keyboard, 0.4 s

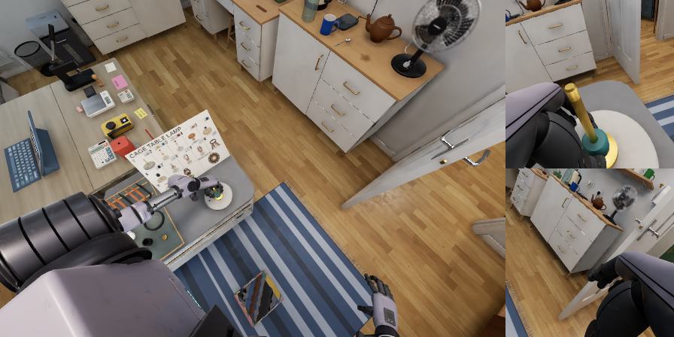R 428 850 -155, 6 97 23, 39 -23 89, 96, tips 15 -12 123, 26 106 124, 5 106 125, -16 106 122, -40 102 103. L -185 949 262, 20 94 -27, -74 -4 -67, 16, tips 15 -25 124, 22 -68 126, 5 -45 63, -12 -43 56, -28 -40 51. Base. Head 44 67. Camera 1008, 0 92 39, 100 0 0

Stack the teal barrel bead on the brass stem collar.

L> a1 r1 thumb -3 14 3 index 1 -15 4
